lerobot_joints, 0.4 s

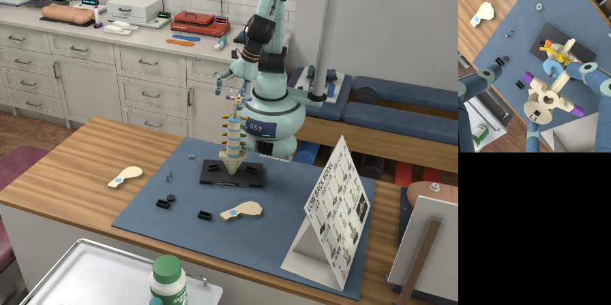R joints -10 14 86 -19 74 -93, 507 6 366, 9 -29 -95, -28 91 -31, 91, tips 0 -53 147, 48 24 146, -48 25 146. Torso joints 321. Base. Camera 1756 451 1054, -77 -28 -57, -36 93 3
{"j1.pos": -9.7, "j2.pos": 14.1, "j3.pos": 86.1, "j4.pos": -19.2, "j5.pos": 74.3, "j6.pos": -92.6, "grip.pos": 64, "thumb_x.pos": 0.0, "thumb_y.pos": -53.4, "thumb_z.pos": 146.7, "index_x.pos": 47.7, "index_y.pos": 23.9, "index_z.pos": 146.4, "middle_x.pos": -48.4, "middle_y.pos": 24.6, "middle_z.pos": 146.5, "t1.pos": 320.9, "forward.pos": 0.0, "left.pos": 0.0, "turn_left.pos": 0.0}

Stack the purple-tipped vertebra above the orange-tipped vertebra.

{"j1.pos": -7.5, "j2.pos": 10.0, "j3.pos": 92.3, "j4.pos": -18.1, "j5.pos": 71.4, "j6.pos": -94.3, "grip.pos": 54, "thumb_x.pos": 0.0, "thumb_y.pos": -53.3, "thumb_z.pos": 146.7, "index_x.pos": 38.1, "index_y.pos": 21.9, "index_z.pos": 145.9, "middle_x.pos": -38.9, "middle_y.pos": 22.7, "middle_z.pos": 146.0, "t1.pos": 320.9, "forward.pos": 0.0, "left.pos": 0.2, "turn_left.pos": 0.0}
